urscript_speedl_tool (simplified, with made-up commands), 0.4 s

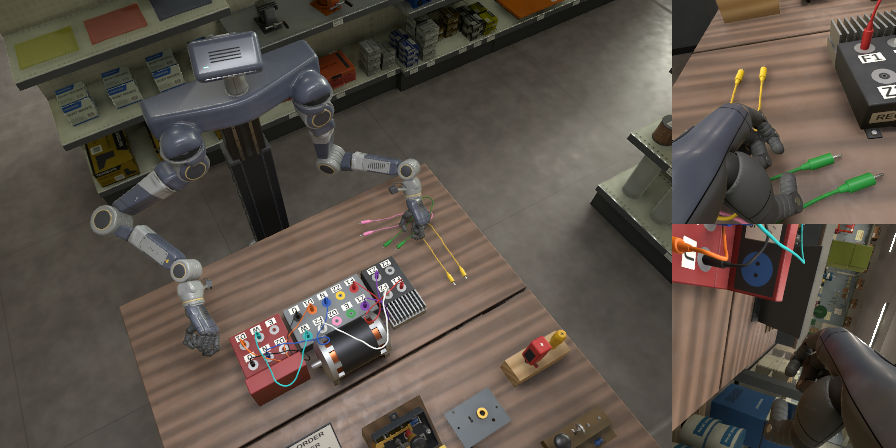R -469 1387 471, -39 53 -75, 89 0 -46, 15, tips 17 26 107, 17 68 108, 6 43 74, -10 40 66, -22 39 60. L 174 1559 948, -33 89 -31, -68 0 73, 11, tips 17 -28 107, 18 -66 108, 6 -43 75, -10 -40 66, -22 -39 60. Base. Camera 1587, -5 84 54, 100 5 0

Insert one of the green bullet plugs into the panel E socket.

right: speedl(in_tool([0.000, 0.000, 0.000, 0.00, 0.00, 0.00]), a=5)
right: rq_move(216)
right: set_thumb([0.000, 0.000, 0.000])
right: set_index([0.000, 0.000, 0.000])
right: set_middle([0.000, 0.000, 0.000])
right: set_ring([0.000, 0.000, 0.000])
right: set_little([0.000, 0.000, 0.000])
left: speedl(in_tool([0.055, -0.002, 0.060, -0.04, 0.00, 0.08]), a=5)
left: rq_move(228)
left: set_thumb([0.000, -0.003, 0.000])
left: set_index([0.000, 0.003, 0.000])
left: set_middle([0.000, 0.000, 0.000])
left: set_ring([0.000, 0.000, 0.000])
left: set_little([0.000, 0.000, 0.000])
set_base([0.000, 0.000, 0.000])
